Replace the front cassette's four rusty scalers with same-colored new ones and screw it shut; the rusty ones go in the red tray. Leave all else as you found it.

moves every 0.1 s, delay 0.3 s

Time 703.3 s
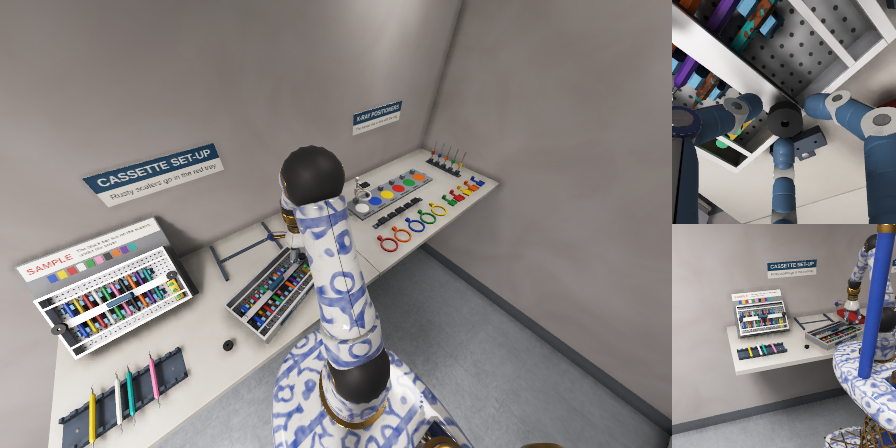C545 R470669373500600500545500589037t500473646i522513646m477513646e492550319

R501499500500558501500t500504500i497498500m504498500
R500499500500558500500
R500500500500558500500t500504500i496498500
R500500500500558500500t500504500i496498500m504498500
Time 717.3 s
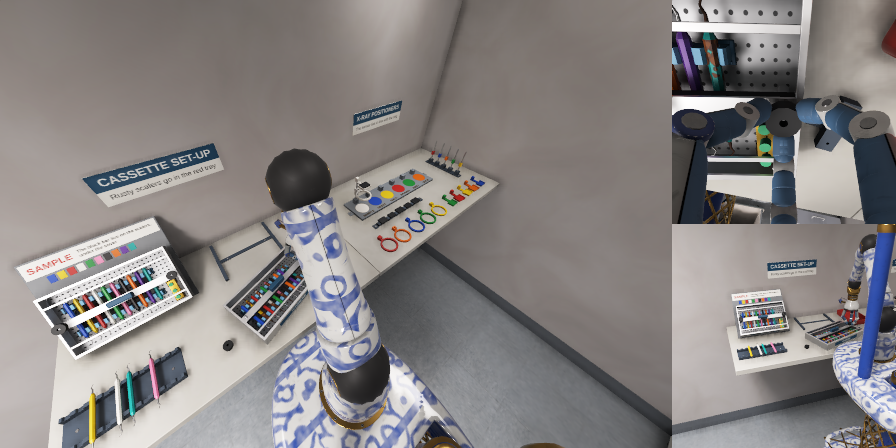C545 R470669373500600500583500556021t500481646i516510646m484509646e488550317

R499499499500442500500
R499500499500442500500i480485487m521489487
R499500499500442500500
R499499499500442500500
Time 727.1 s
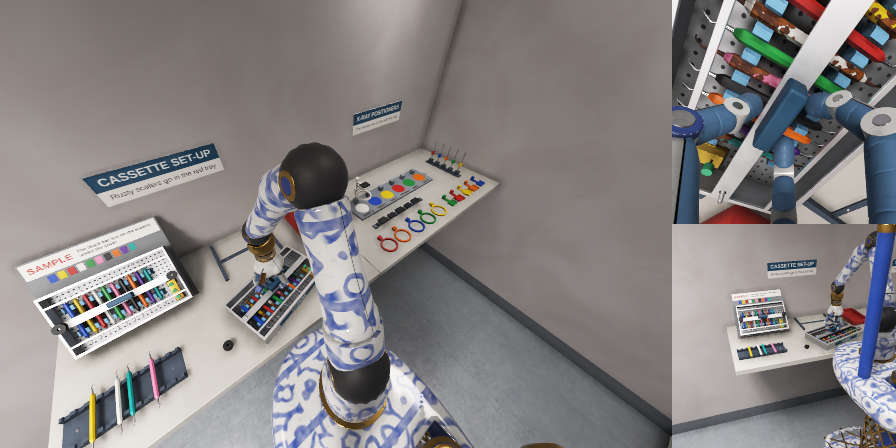C545 R450670346500600500416500554037t500473647i523513647m478513647e494546314

Rt500504500i496498500m503498500
Rt500503501i497498501
Rt500498500i498498501m497501501
Rt500504498i497497498m504497498
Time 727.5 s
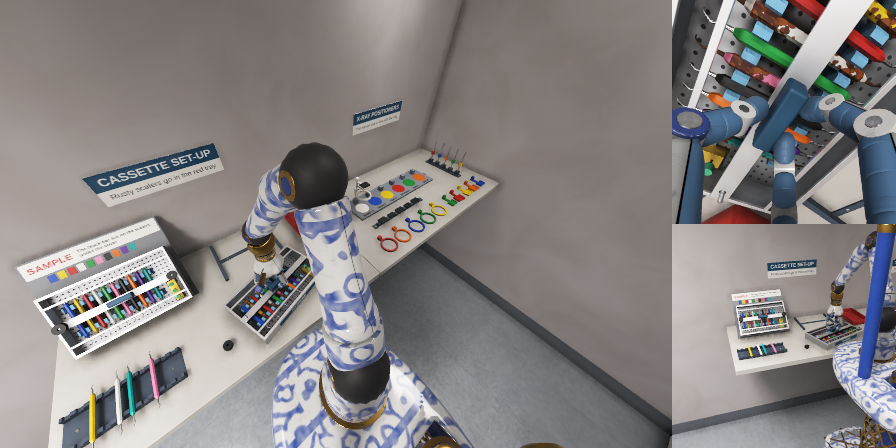C545 R450670346500600500416500554025t500479646i518510646m483510646e494546314

Rt500509496i491494495m510493495
Rt500513495i487492492m514491492
Rt500512495
Rt500513494i492492495m508492495
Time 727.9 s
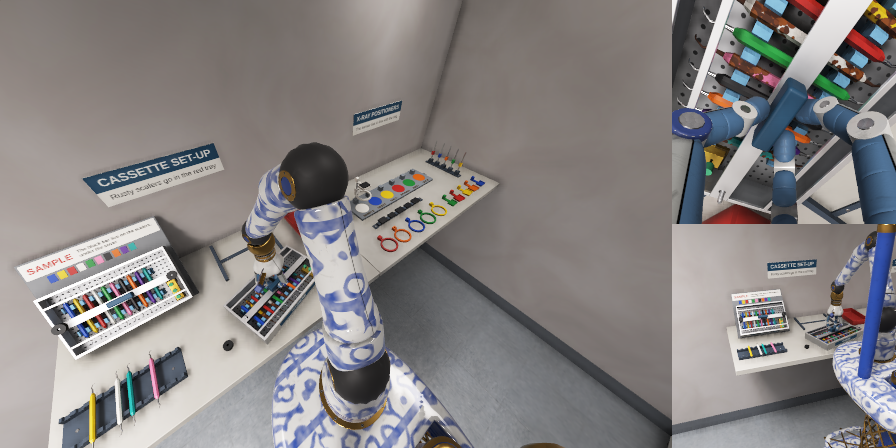C545 R450670346500600500416500554020t500480646i514509646m485509646e494546314

Ri496492497m504492497
Ri497491497
hold
R500499500m503491496
R500497500i498490496m503490496
R500494500
R500492500
R500491500t500514494i499491498m502491497
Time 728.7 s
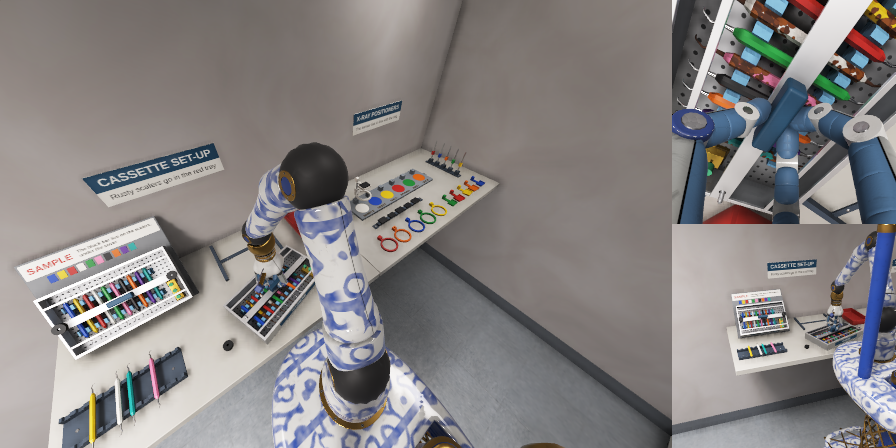C545 R450670346500600500416500554012t500481646i508508644m492508644e494546314

R500491500
R500491500
R500489500
R500488500t500515493i500491498m501491498
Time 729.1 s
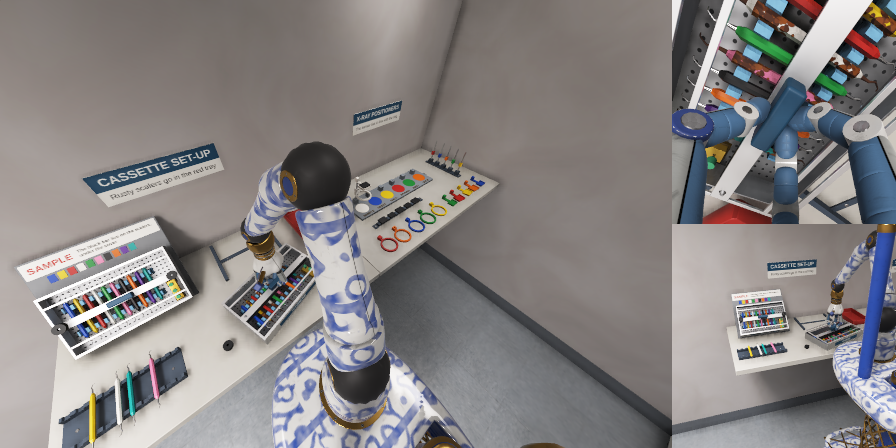C545 R450667346500600500416500554012t500480647i508507643m492507643e495545312

R500492500t500513494i493494495m507494495
hold
hold
R500499500
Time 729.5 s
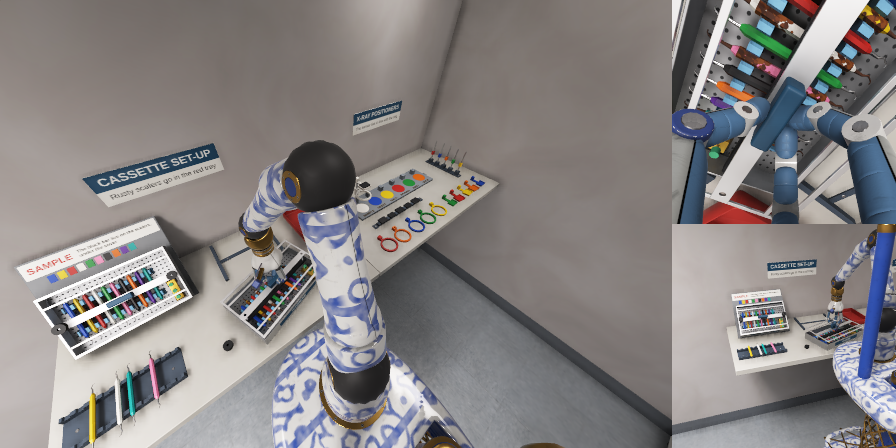C545 R450663346500600501416500554012t500480647i508507644m492507644e496544310

hold
R497499504499501500500
R490499512499503500500
R481499522499505500500
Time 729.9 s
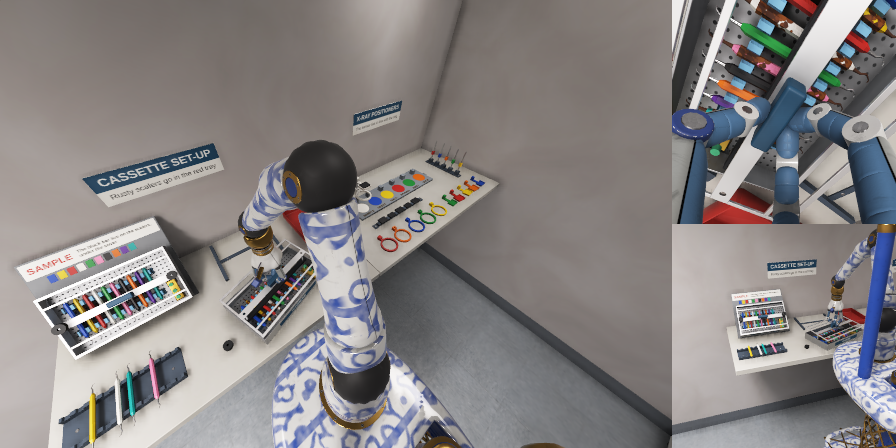C545 R450663346500600500416500554011t500480647i507507643m493507643e496544309

R472499531499506499500
R466499538499508499500
R463499542499509499500
R461499544499509499500
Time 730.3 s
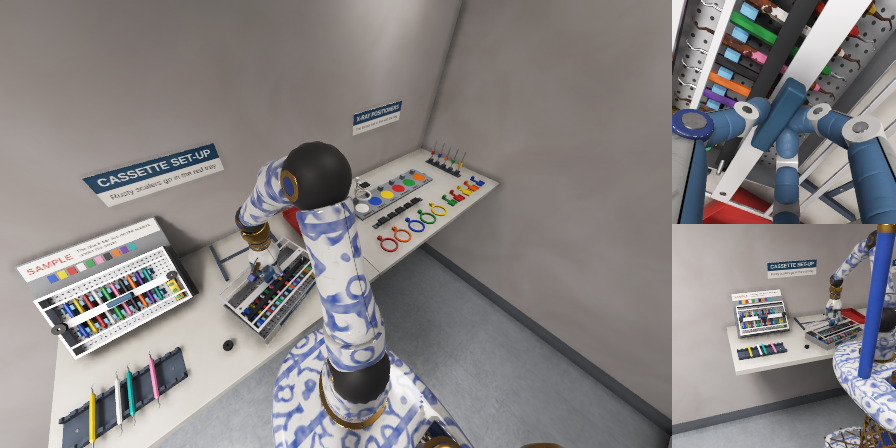C545 R446662351500600499418501557011t500480647i507507643m493507643e494546313

R460499544499509499500
R460499544499509499500
R461499544499509499500
R465501540499508500500
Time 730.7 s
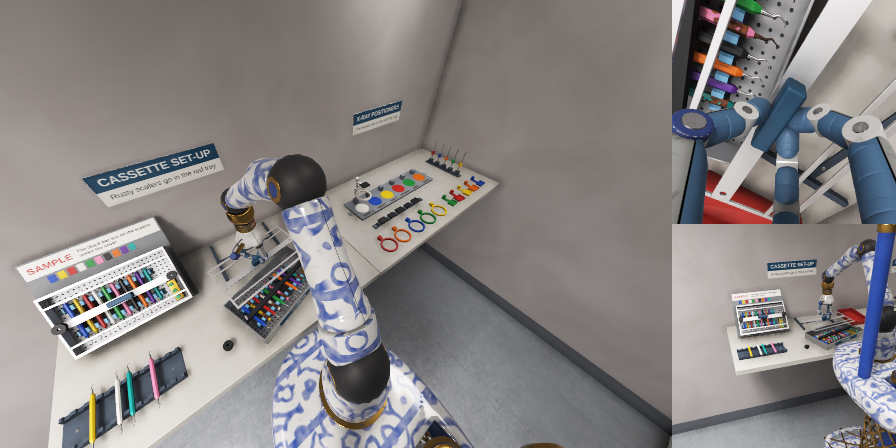C545 R431662368502600496426504567011t500480647i507507643m493507643e484558326

R470505533500507500500
R479513523501505500500
R487524513
R494528506501501500500
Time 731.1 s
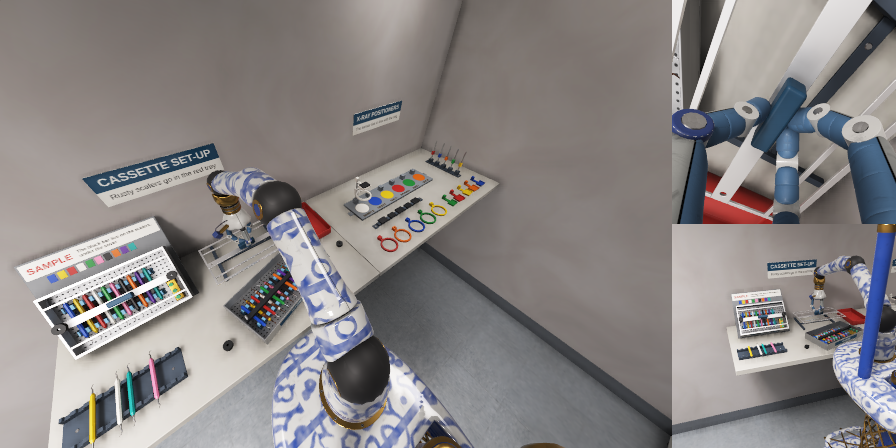C545 R416662386503600493435508576011t500480647i507507643m493507643e470579336

R499524502
R500517500
R500510500
R500507500
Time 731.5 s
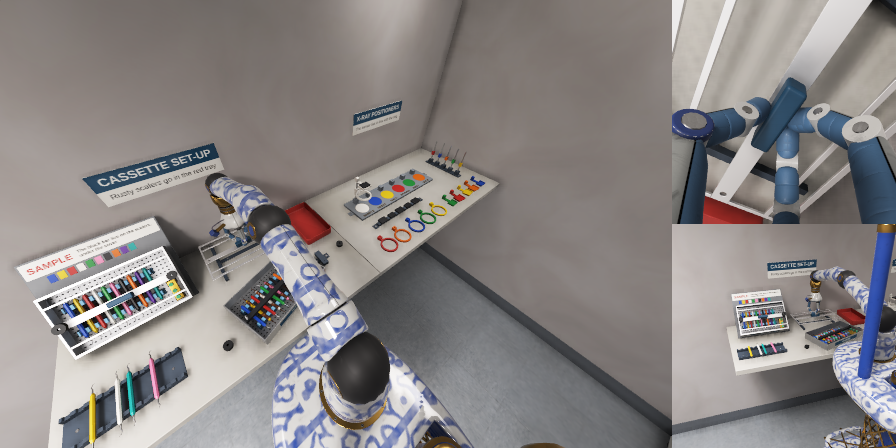C545 R409670392504600493439508579011t500480647i507507643m493507643e463596339

R500505500
R500504500t500507497i497497498m503496498
Rt500499500i499500500m501500500
Ri501500500m499501500
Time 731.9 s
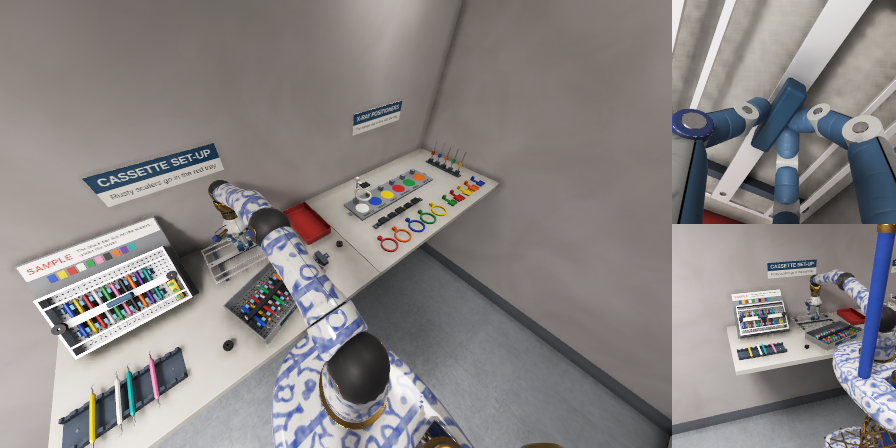C545 R409676392504600493439508579011t500480647i507507643m493507643e462598339

Rt500498500i502501500m498501500
Rt500498500i503501500m497501500
Rt500498500i503501500m497501500
Rt500494500i510504502m490504502
Rt500496500i511504503m489504503
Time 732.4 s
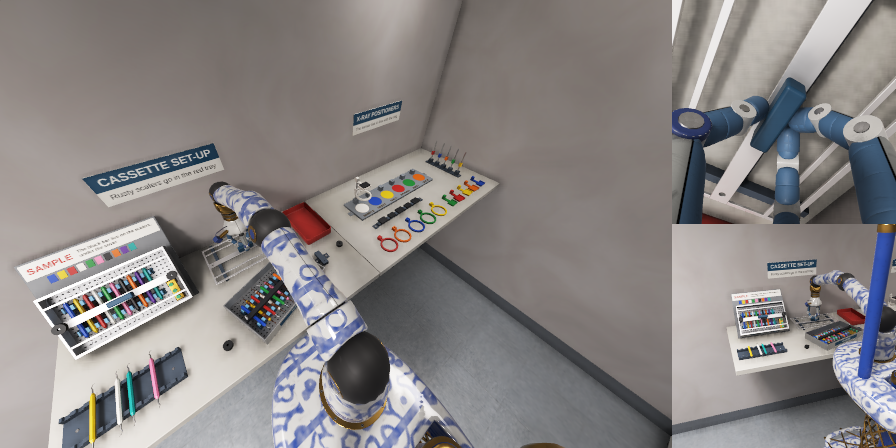C545 R409677393503600493439507579014t500478647i508508643m492509643e462598339

Rt500498500i510503503m490503503
Ri506502502m494502502
Ri504501501m496501501
hold
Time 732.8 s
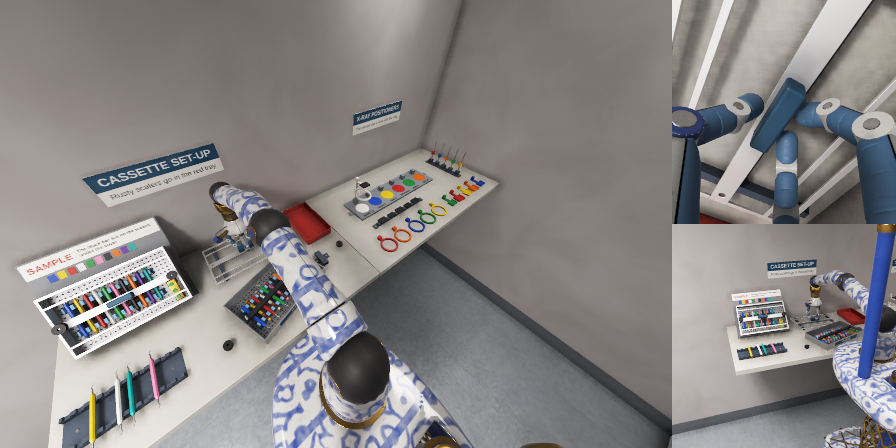C545 R409677393503600493439507579028t500473647i516511645m484512645e462598339

hold
R501489500
R501476499
R504465496500499500500
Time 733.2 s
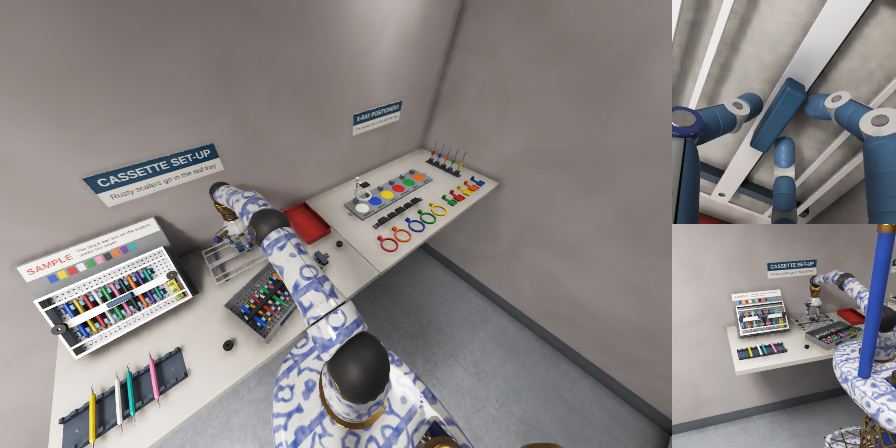C545 R409677393503600493439507579037t500473647i522513647m478513646e462598339

R509462490500498500500t500499500i501500500m499500500
R519469480500496501500e526448492
R529480468500494501500e535440487
R537490459501492501500
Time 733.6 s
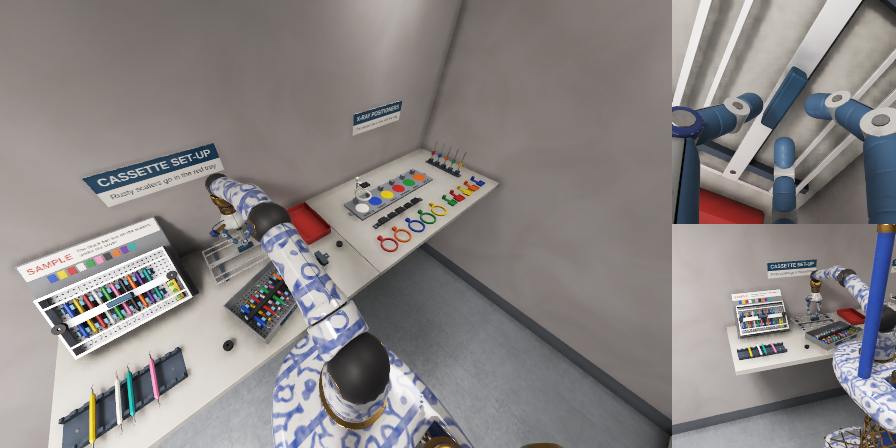C545 R410667391503600494438507578037t500473647i523513647m478513647e464593338

R540496454501491501500
R542499453501490501500
R542500454501490501500
R542500454501491501500
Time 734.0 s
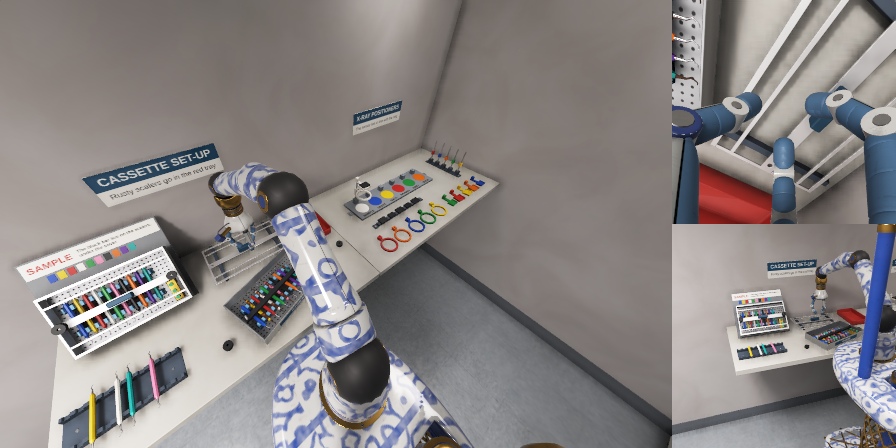C545 R422660378502600496431504572038t500472647i523513647m477513647e476569332

R540500456500491501500
R534500461500492500500
R528501469500494500500
R518506479500496500500
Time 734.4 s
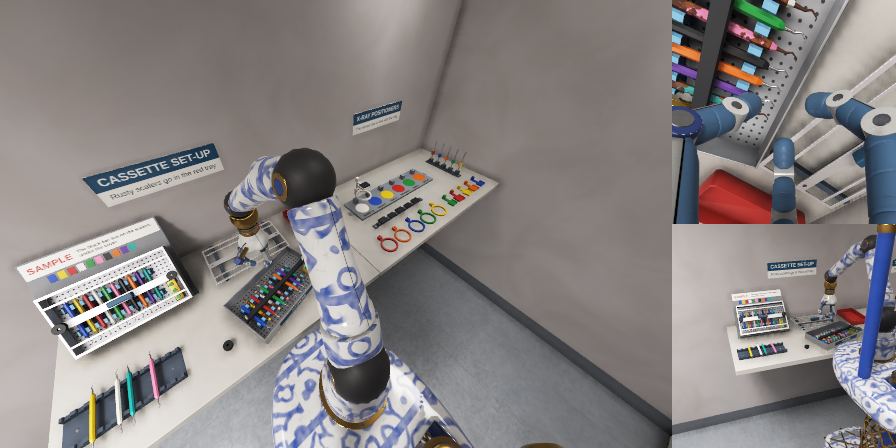C545 R440660358500600499421500562039t500472647i523513647m477513647e489551319

R510510489500497500500
R504508496
hold
hold
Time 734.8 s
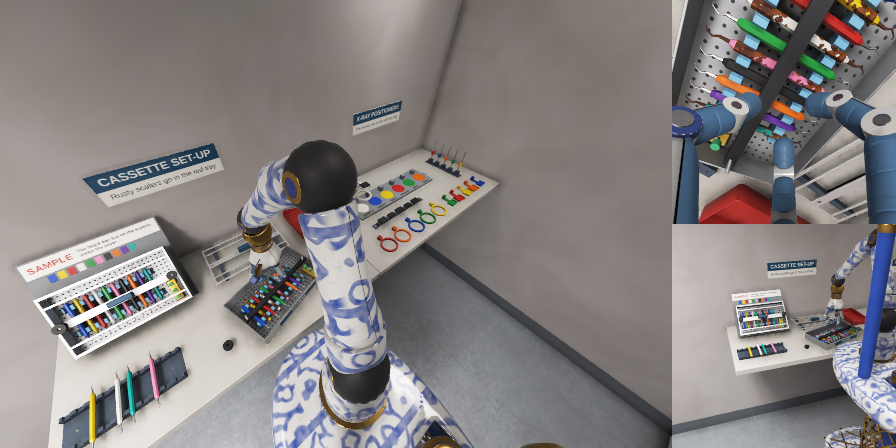C545 R450661347499600501417499555039t500472647i523513647m477513647e496543309

hold
hold
hold
R500510500499500499500
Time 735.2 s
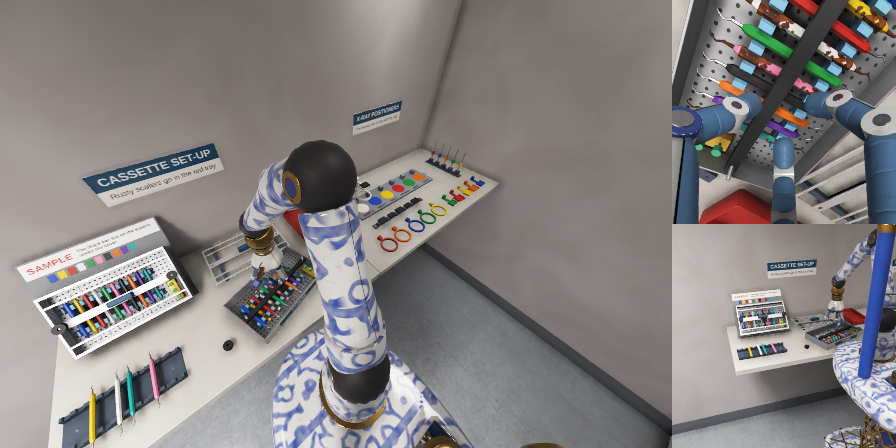C545 R451663346500600500416499554039t500472647i523513647m477513647e496543309

R500519499498500497500
R499521500
R500516500499501499500
R501513499
R501512499
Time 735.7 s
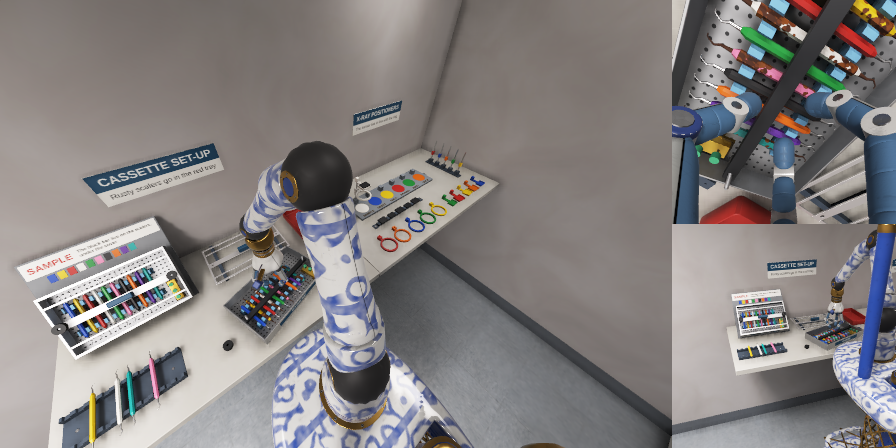C545 R451667346501600499416502554039t500472647i523513647m477513647e494545312

R500511500
R500510500
R500506500
hold
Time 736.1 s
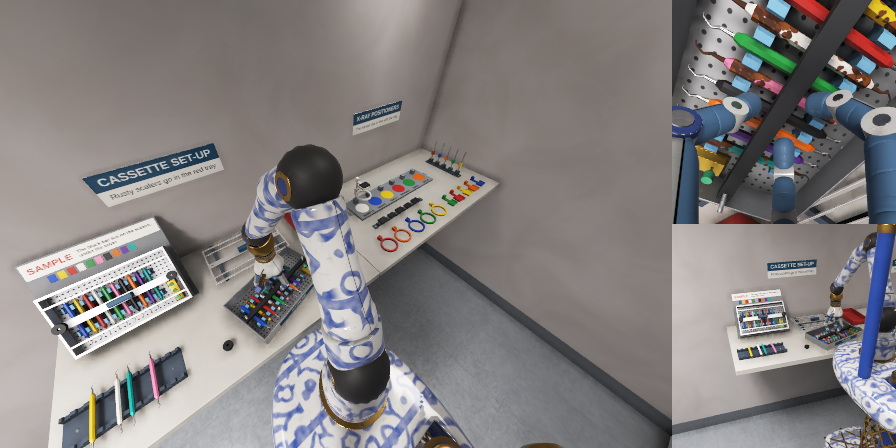C545 R451673346502600498416503555039t500472647i523513647m477513647e492548316

R500500500
Rt500504500i497498500m502499500
Rt500509500i492496500m507496500
Rt500503499i498499499m502499499
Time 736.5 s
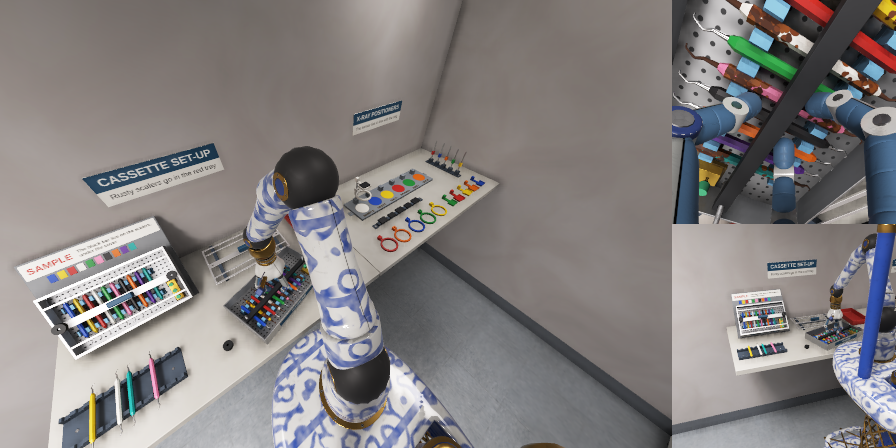C545 R451676346502600498417503555039t500472647i523513647m477513647e490550318

Rt500505498i493496497m507496498
Rt500506498i493496497m507496497
Ri493496498m507496498
Rt500504499
